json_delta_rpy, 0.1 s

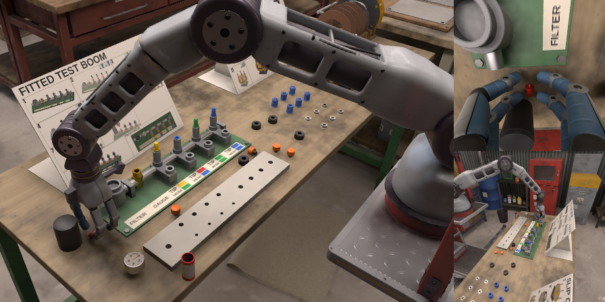R 807 367 826, -1 0 -100, -100 2 1, 23, tips 18 -20 146, 18 19 146, -18 20 147, -18 -20 147. Base. Camera 162 734 1576, 48 -63 -61, -78 -63 3

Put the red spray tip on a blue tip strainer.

{"arm": {"position": {"x": 0.1, "y": -0.1, "z": -2.5}}}
